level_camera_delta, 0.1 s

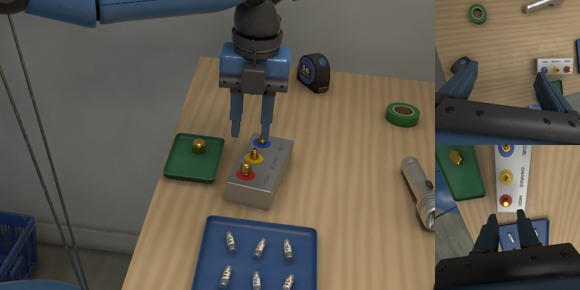R 83 530 913, 3 100 1, 99 -3 -10, 32. L 185 404 1180, 31 92 -24, -48 -7 -87, 94. Camera 654, 3 53 85, 100 -7 0

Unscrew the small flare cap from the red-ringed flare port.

R500518505500550502500 L500500500
